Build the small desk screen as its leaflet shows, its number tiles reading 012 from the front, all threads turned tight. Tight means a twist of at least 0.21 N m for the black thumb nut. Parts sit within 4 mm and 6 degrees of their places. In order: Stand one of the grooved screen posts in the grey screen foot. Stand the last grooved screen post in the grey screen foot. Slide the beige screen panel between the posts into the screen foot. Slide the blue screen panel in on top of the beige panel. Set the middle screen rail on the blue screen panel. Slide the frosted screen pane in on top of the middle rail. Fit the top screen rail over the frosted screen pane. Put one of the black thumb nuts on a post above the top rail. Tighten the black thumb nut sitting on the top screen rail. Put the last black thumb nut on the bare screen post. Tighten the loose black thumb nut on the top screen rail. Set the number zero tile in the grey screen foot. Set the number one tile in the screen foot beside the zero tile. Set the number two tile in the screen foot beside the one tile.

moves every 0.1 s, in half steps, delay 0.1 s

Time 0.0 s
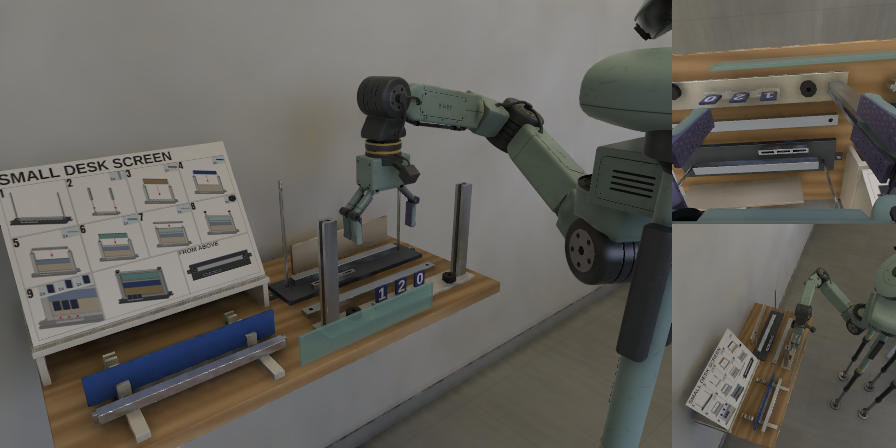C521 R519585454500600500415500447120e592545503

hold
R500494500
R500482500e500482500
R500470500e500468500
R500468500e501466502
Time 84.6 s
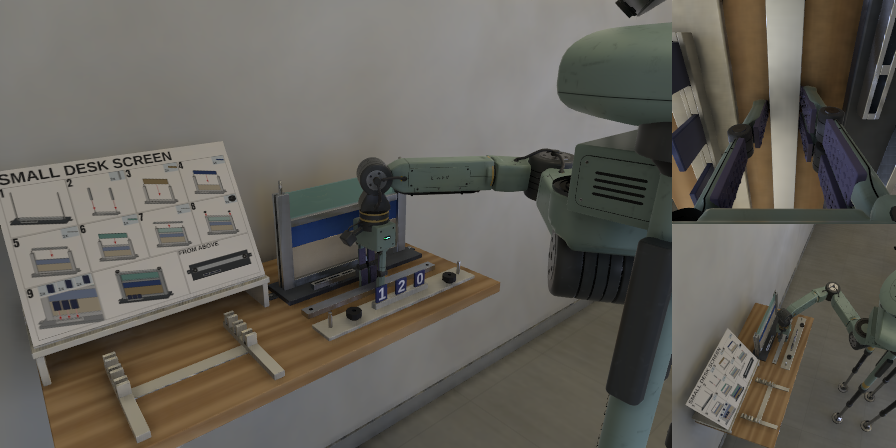C521 R517627488500600500441500581026e607568486

hold
hold
hold
R500494500
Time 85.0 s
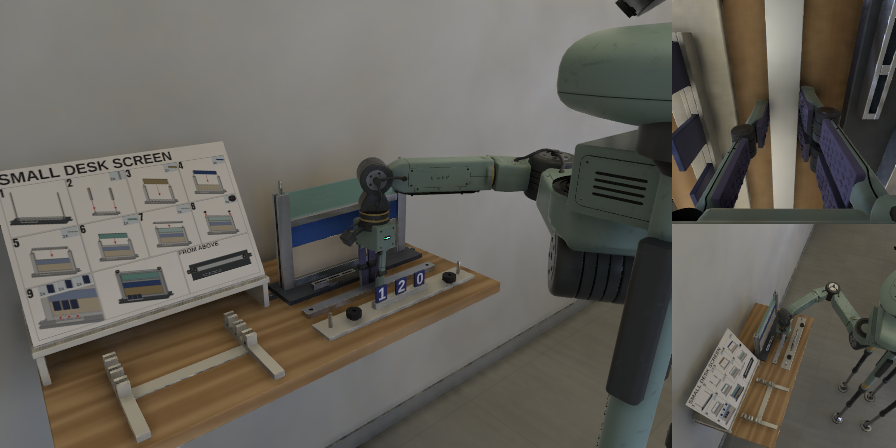C521 R517627488500600500441500581025e607568486

R500484500
R500464500
R500444500
R499422504
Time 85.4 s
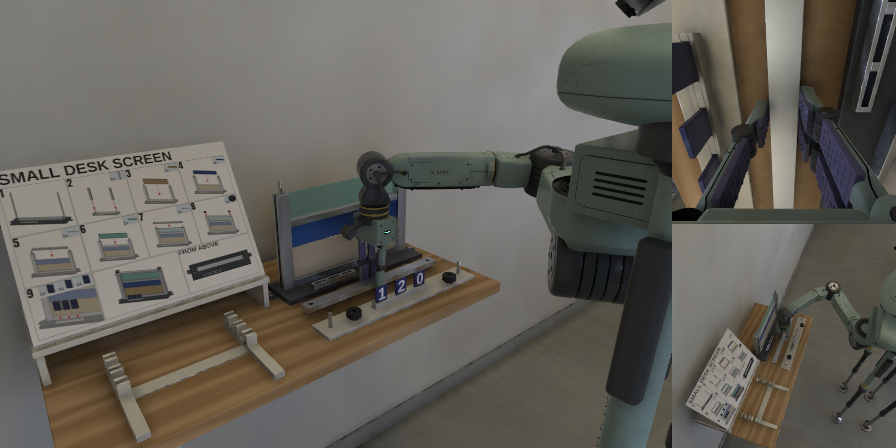C521 R517623488500600500441500581025e607566486

R496404508
R494392515
R492390520
R491390522
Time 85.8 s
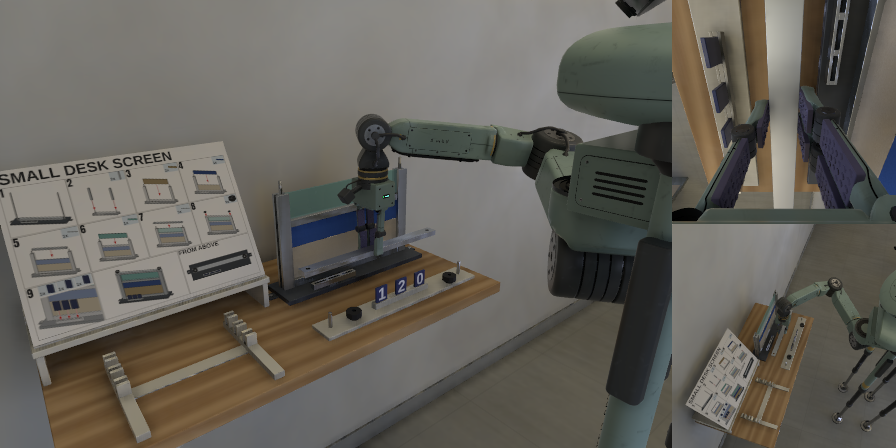C521 R516602490500600500441500581025e606557484

R489388525
R489390525
R489390525
R488396527
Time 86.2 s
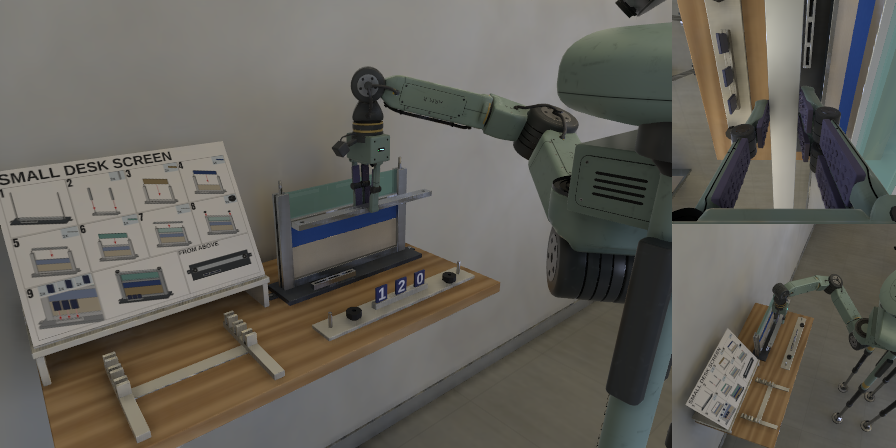C521 R514579495500600500441500581025e600546482

R484404533
R475428540
R466452551
R463480554
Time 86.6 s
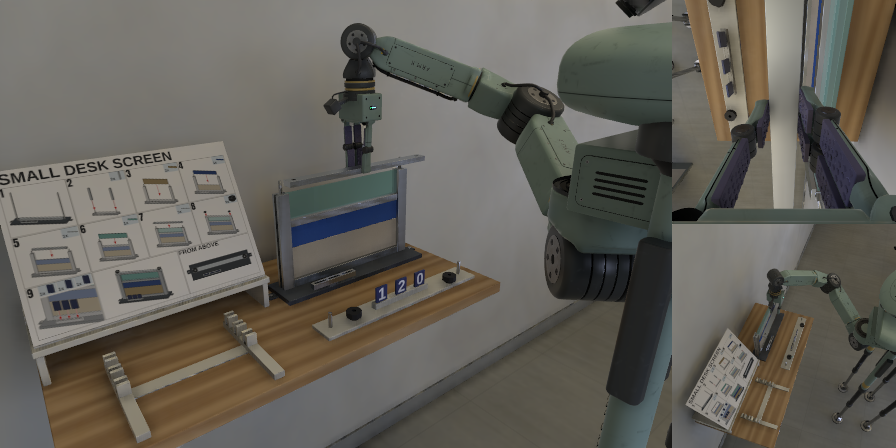C521 R510561502500600500441500581025e591536480

R465498552502500499500
R473508540
R482510527
R492506513
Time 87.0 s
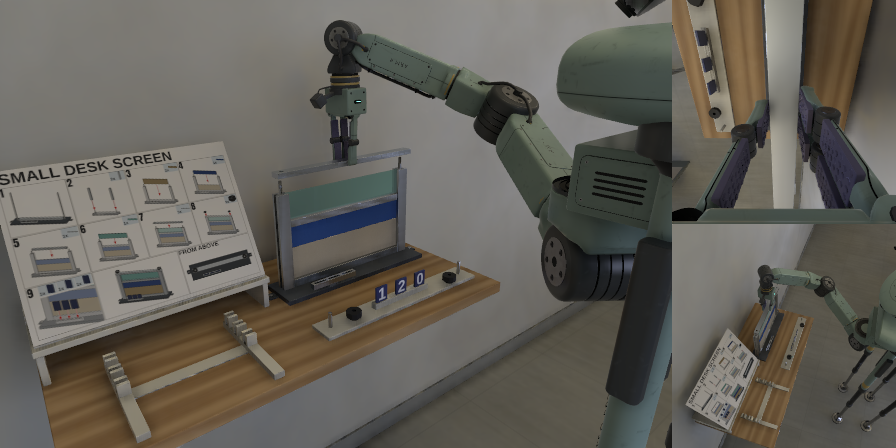C521 R503560512501600500441501580025e579536479

hold
hold
hold
R498502501
R498504501
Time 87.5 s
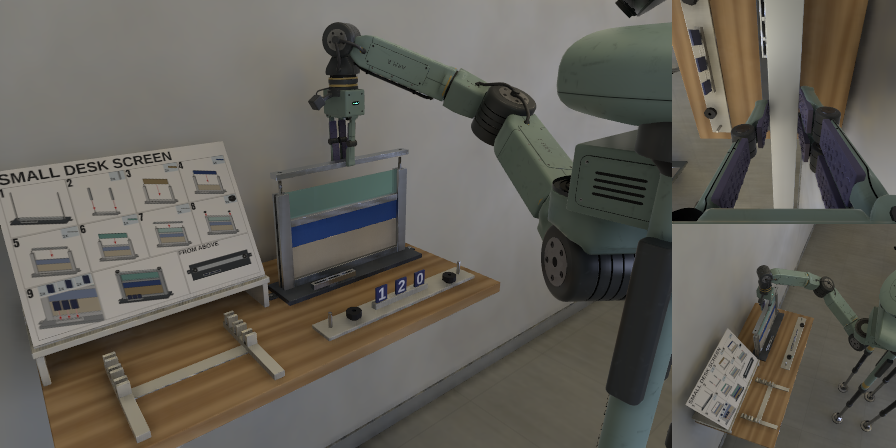C521 R502561513500600500441500580025e578536479

R498508501
R501510502
R501510502
R500510500
